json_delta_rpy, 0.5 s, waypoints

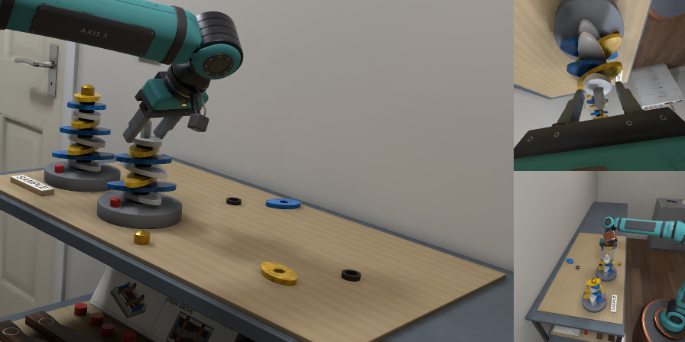R 607 81 161, -17 62 -76, -96 -27 0, 58. Base. Camera 61 -1079 417, 55 80 -23, 84 -54 11

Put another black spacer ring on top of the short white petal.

{"arm": {"position": {"x": 17.7, "y": -43.5, "z": 71.2}, "rotation": {"roll": -0.1, "pitch": -0.1, "yaw": 0.0}, "grip": 0.38}, "base": {"forward": 0.3, "left": -0.1, "turn_left": 0.0}}
